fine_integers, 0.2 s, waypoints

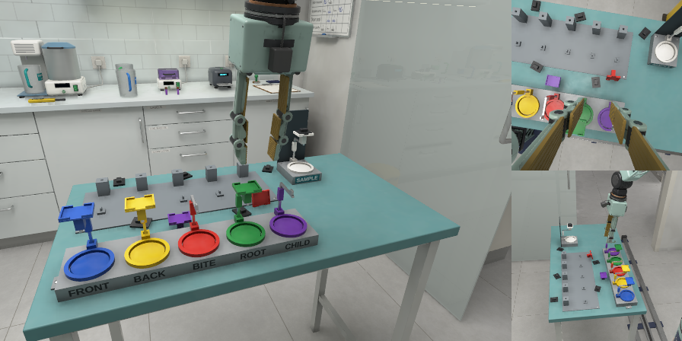R 412 -573 188, 15 1 -99, 2 -100 -1, 58. Base. Camera -153 -353 411, 85 -33 -41, -35 -94 2
41224,-57343,18768,-31228,-245,-2369,5754,0,0,0

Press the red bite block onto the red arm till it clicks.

44639,-60039,16236,-30996,-518,-4511,5754,-2,-10,1
